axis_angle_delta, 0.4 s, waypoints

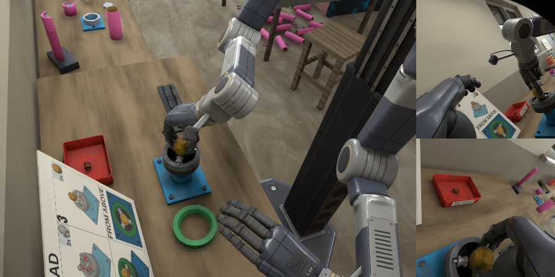R 427 -6 140, 0 0 -100, 59 -81 0, 28, tips 15 25 124, 23 68 126, 5 68 124, -10 43 56, -22 42 51. L 388 282 205, 32 -69 -65, -44 51 -74, 96, tips 15 26 114, 21 -121 115, 4 -121 116, -13 -121 112, -29 -118 92. Base. Camera 578 496 761, -26 -61 -75, -94 33 6

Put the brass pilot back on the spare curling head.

right position: 0.1 0.0 0.2; rotation: -0.02 0.00 -1.00 10.5; gripper: 1.3; thumb: 0.4 2.3 -0.7; index: -0.2 -1.2 -0.3; middle: 0.0 -0.9 -0.3; ring: 0.0 0.0 0.0; little: 0.0 0.0 0.0
left position: 0.0 -0.1 0.0; thumb: 0.0 0.1 -0.1; index: 0.0 0.0 0.0; middle: 0.0 0.0 0.0; ring: 0.0 0.0 0.0; little: 0.0 0.0 0.0
base: 0.0 0.0 0.0
